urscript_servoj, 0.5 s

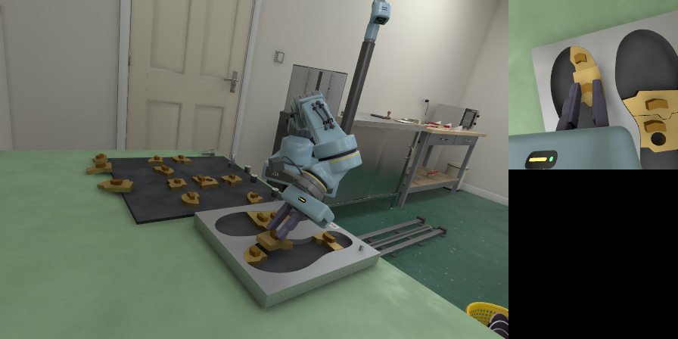R joints -7 71 27 38 -87 70 -122, 853 98 66, 52 -40 -76, -61 -79 0, 18. Torso joints 402. Camera 1356 172 336, -92 -25 -31, -31 94 17
servoj([-0.1139, 1.2432, 0.4764, 0.6562, -1.5258, 1.2267, -2.1271])
rq_move(193)
set_torso([0.402])

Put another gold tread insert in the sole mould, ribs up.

servoj([-0.1176, 1.2538, 0.4754, 0.6410, -1.5234, 1.2265, -2.1376])
rq_move(253)
